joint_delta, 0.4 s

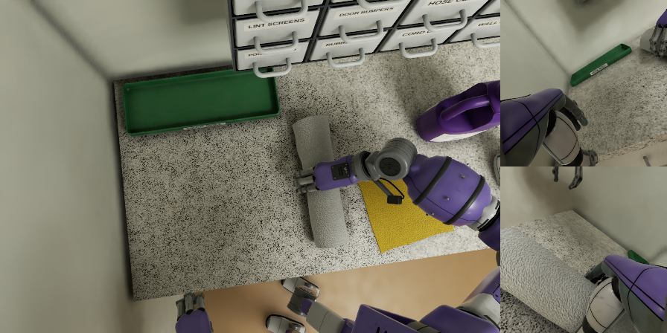R joints -47 38 47 112 95 -53 -61, 188 -441 35, 5 3 -100, 88 48 6, 96, tips 15 -12 123, 21 105 125, 4 107 125, -13 107 122. L joints 48 23 -61 127 25 -76 27, 352 -77 121, 10 -11 -99, -64 75 -15, 42, tips 15 -18 124, 21 -75 125, 4 -76 125, -12 -76 122. Torso joints 513. Base. Camera 329 -286 951, 5 -15 -99, -94 -35 1

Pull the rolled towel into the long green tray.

R512497485488495504489500t501500500i500501499m500501500r500500500 L501500500501500499500501t500500500i500500500m500500499r500500500 B500500500
